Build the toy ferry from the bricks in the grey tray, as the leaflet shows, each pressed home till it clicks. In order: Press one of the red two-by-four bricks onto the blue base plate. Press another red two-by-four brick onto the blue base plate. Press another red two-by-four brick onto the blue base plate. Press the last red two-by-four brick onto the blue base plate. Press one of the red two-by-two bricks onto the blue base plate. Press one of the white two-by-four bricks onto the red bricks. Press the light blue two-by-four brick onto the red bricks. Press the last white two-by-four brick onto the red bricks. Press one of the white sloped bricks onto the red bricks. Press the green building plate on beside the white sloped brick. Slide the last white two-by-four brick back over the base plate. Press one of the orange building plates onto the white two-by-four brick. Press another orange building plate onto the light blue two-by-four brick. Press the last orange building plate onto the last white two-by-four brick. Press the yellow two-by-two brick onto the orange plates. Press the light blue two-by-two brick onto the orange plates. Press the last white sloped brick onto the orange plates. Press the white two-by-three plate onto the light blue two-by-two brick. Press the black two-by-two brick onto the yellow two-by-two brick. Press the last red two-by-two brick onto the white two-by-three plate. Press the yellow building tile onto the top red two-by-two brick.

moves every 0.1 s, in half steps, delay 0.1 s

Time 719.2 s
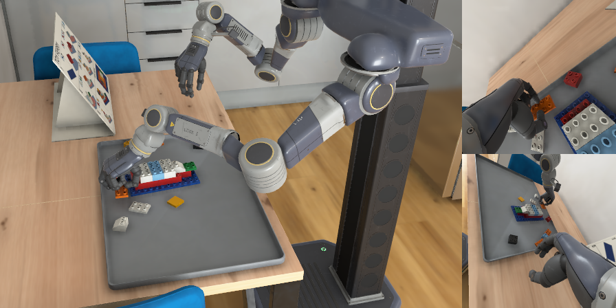C533 R471688636500600500449500414037t515521624i523573626m506572626r490540566l479539560e532688685 L429711541499600500597500522008t517470607i519438608m506455562r490458556l478458551e516661495

L550466574500488500500i501510495
L547488570501488498500
L536508548501492498500e487504527
L516526520e496506514
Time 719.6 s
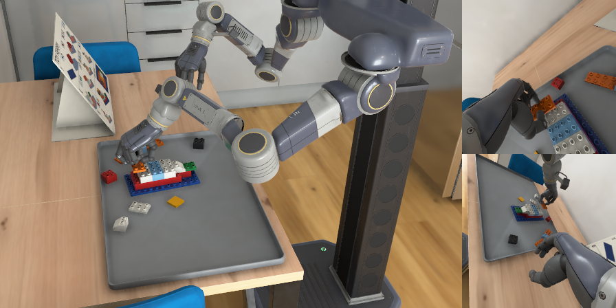C533 R471688636500600500449500414037t515521624i523573626m506572626r490540566l479539560e532688685 L439704556500600500595500531008t517470607i518438608m506455562r490457555l478458550e512660501

L503530502
L502522497500500500500
hold
L503502499
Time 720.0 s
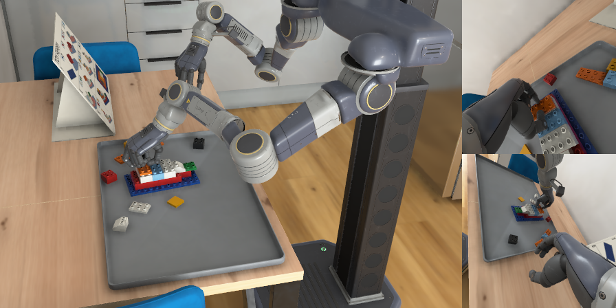C533 R471688636500600500449500414037t515521624i523573626m506572626r490540566l479539560e532688685 L441709559500600500595500532008t517470607i518439608m506455562r490457555l478458550e512661503

hold
hold
hold
hold
L501500498
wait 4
L503504499
L503512499
L503520499
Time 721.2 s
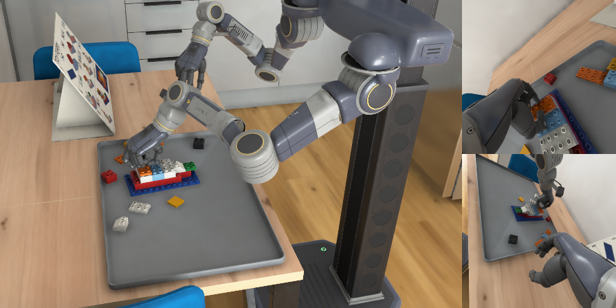C533 R471688636500600500449500414037t515521624i523573626m506572626r490540566l479539560e532688685 L441709559500600500595500532008t517470607i518438608m506455562r490457555l478458550e512662503

L503530499
L501540498
L501534498
hold
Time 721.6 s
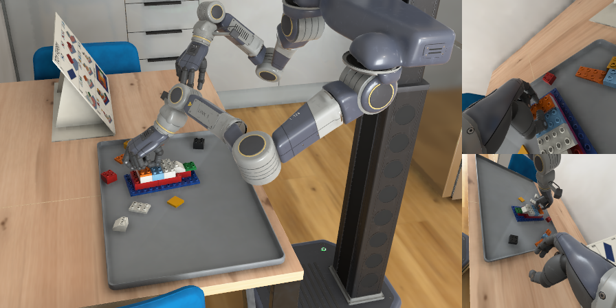C533 R471688636500600500449500414037t515521624i523573626m506572626r490540566l479539560e532687685 L441711559498600501595501532008t518470606i518438607m506455562r490457555l478458550e513663503

hold
hold
hold
L501516498t500495499i501505499
L501502498t500499500i500501500
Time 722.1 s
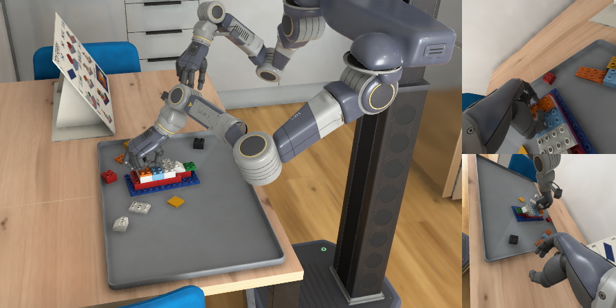C533 R471688636500600500449500414037t515521624i523573626m506572626r490540566l479539560e532688685 L441711559498600501595501532008t518469606i518438607m506455562r490457555l478458550e513663503

L501500498t500502500i500499500
L503500499t500503500i500497500
Lt499505500i499495500
L504496501
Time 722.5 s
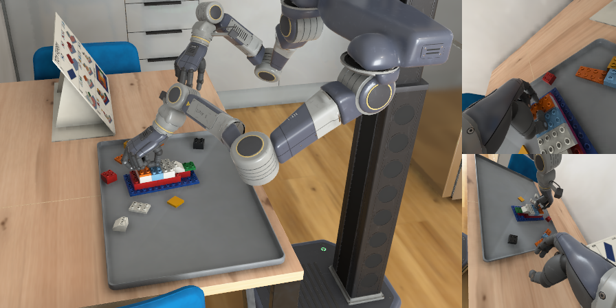C533 R470688636500600500449500414037t515521624i523573626m506572626r490540566l479539560e532688685 L440711559500600500595500532011t518471606i518437606m506455562r490457555l478458550e512663503

L501482503500502500500i499496500e492484502
L495470511500504500500t500501500m500501502r500501501l500501501
L487478523500516500500i500499500m500501506r500503503l501503503
L482492534500528500500i500499501r500501505l500501504
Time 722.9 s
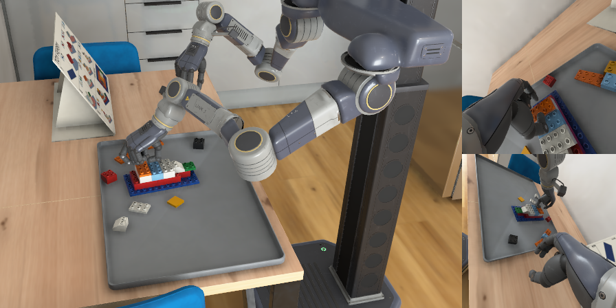C533 R471688636500600500449500414037t515521624i523573626m506572626r490540566l479539560e532688685 L440707561500600500596500529016t517475606i517432607m506455563r490458556l478459551e511660503

L481498536500534500500m500500506r500501504l501502504
L483502532500536500500m500500506r500500507l500501505
L485502531502536501500r500501505
L485502531502536501500m500501504r500500504l500500503e494492506
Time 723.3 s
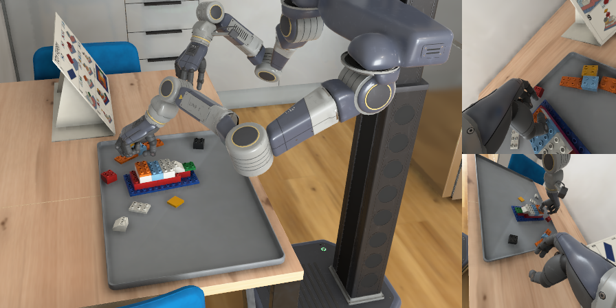C533 R471688636500600500449500414037t515521624i523573626m506572626r490540566l479539560e532688685 L435707569501600500600499503016t517475606i517431608m506456571r490460563l478461556e509659506

L485502531501536503500r500500502l501500502
L483500532501536503500
L485500533500536500500
L485502531500536500500
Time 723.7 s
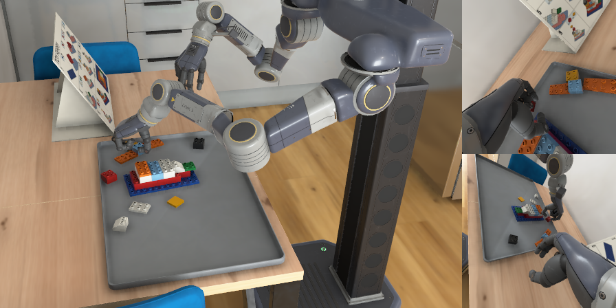C533 R471688636500600500449500414037t515521624i523573626m506572626r490540566l479539560e532688685 L431707576500600500597500475016t517475606i517431608m506457574r490460566l479461559e508658508

L485502531502536501500
L485502531502536501500
L485502531500536500500
L486504532500536500500
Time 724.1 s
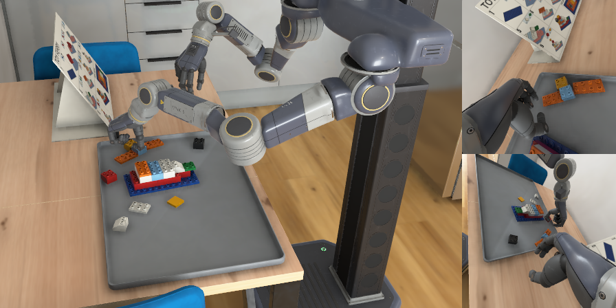C533 R471688636500600500449500414037t515521624i523573626m506572626r490540566l479539560e532688685 L427708584500600500586500449016t517475606i517431608m506457574r490460566l479461559e506657514

L486514532501534503500
L486524529501528503500
L492532516500516500500
L499532504
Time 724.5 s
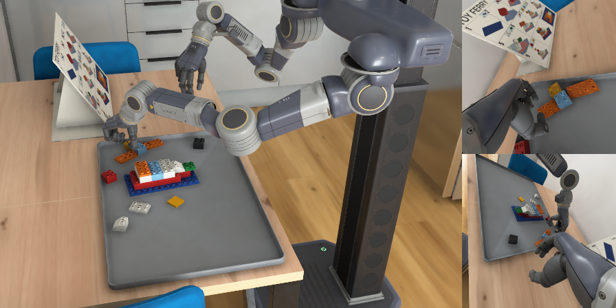C533 R471688636500600500449500414037t515521624i523573626m506572626r490540566l479539560e532688685 L423712590500600500573500431016t517475606i517431608m506457574r490460566l479461559e504658524

L504520498
L504506498
hold
hold
hold
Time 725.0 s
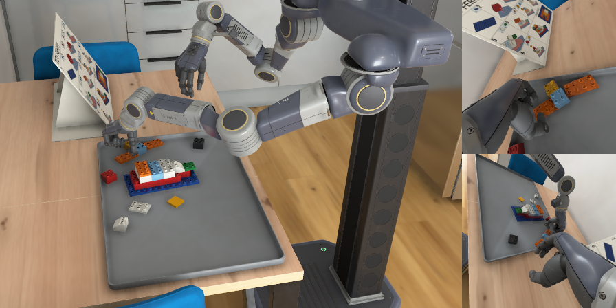C533 R471688636500600500449500414037t515521624i523573626m506572626r490540566l479539560e532688685 L423716591500600500572500431016t517475606i517431608m506457574r490460566l479461559e504660527

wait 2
L501510498
L498522499
L500522500e499500512
L503516499
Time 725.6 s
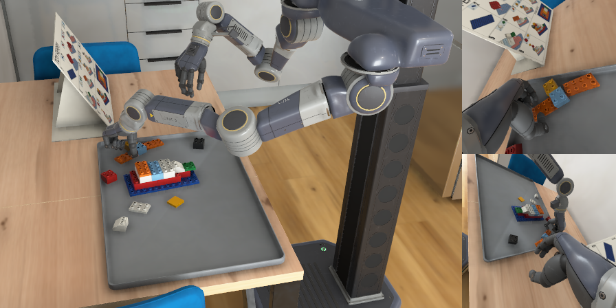C533 R471688636500600500449500414037t515521624i523573626m506572626r490540566l479539560e532688685 L423719591500600500572500431016t517475606i517431608m506457574r490460566l479461559e504661528

L503508499
hold
hold
hold
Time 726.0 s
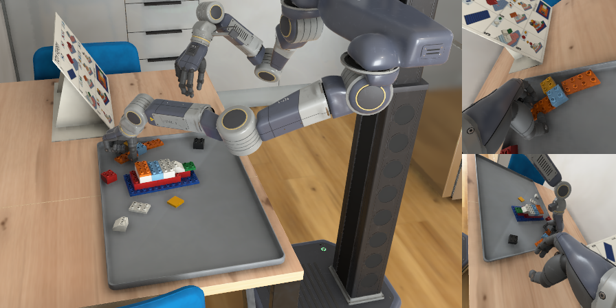C533 R471688636500600500449500414037t515521624i523573626m506572626r490540566l479539560e532688685 L423722591500600500572500431016t517475606i517431608m506457574r490460566l479461559e504661529

Lt500496500i500505500
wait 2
Lt501497500i501505500
Lt500501500i500502499
Lt501497498i501505497m500500498r500500498l500499499
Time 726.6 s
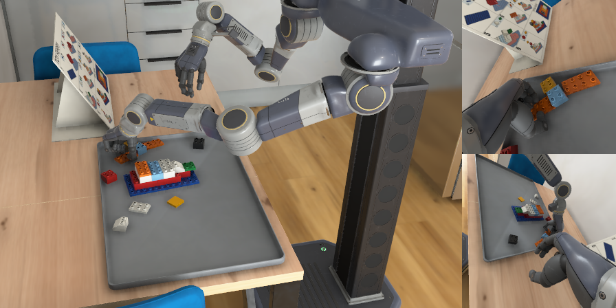C533 R471688636500600500449500414037t515521624i523573626m506572626r490540566l479539560e532688685 L422721591500600500572500431011t517472606i517435608m506457574r490460566l479461559e504661529

Lt501492497i502508496m500500497r500500497l500500497
Lt501491497i502508497m500500497l501500497
Lt500493498i501507498m500500497r500500497l501500497
Lt500493497m500500497r500500497l501499498
